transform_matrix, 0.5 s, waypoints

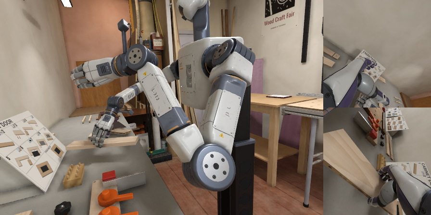R 535 -186 81, 33 -10 -94, 31 95 1, 73, tips 15 6 125, 21 93 126, 4 94 125, -13 88 122, -28 90 109. L 506 54 428, 26 -96 -4, -95 -26 15, 96, tips 15 12 123, 21 -106 124, 4 -106 125, -13 -107 122, -28 -104 102. Base. Camera 428 682 386, -24 -95 -18, -96 26 -8
right matrix: -0.888 0.315 0.335 0.535 0.298 0.949 -0.103 -0.186 -0.350 0.008 -0.937 0.081; gripper: 0.073; thumb: 0.015 0.006 0.125; index: 0.021 0.093 0.126; middle: 0.004 0.094 0.125; ring: -0.013 0.088 0.122; little: -0.028 0.090 0.109
left matrix: 0.153 -0.953 0.260 0.506 -0.001 -0.263 -0.965 0.054 0.988 0.147 -0.041 0.428; gripper: 0.096; thumb: 0.015 0.012 0.123; index: 0.021 -0.106 0.124; middle: 0.004 -0.106 0.125; ring: -0.013 -0.107 0.122; little: -0.028 -0.104 0.102
base: 0.000 0.000 0.000

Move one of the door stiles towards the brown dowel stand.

right matrix: -0.938 0.072 0.338 0.533 0.068 0.997 -0.024 -0.122 -0.339 0.001 -0.941 0.031; gripper: 0.058; thumb: 0.016 0.037 0.121; index: 0.020 0.073 0.126; middle: 0.005 0.081 0.124; ring: -0.013 0.089 0.122
left matrix: 0.153 -0.953 0.260 0.506 -0.001 -0.263 -0.965 0.055 0.988 0.147 -0.041 0.428
